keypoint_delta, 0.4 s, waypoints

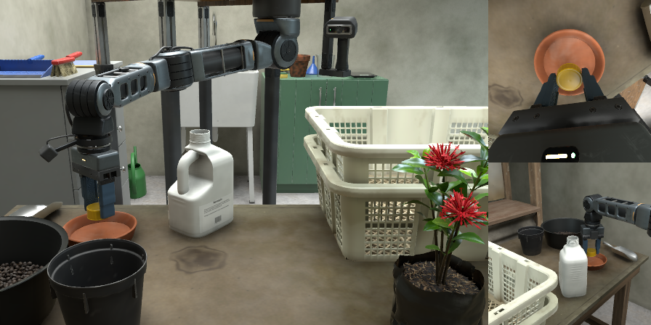R -294 362 834, -1 100 -1, -77 0 64, 46. Camera 1142, 0 30 95, 100 -1 0

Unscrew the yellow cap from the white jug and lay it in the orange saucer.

R500537499492500506507500493
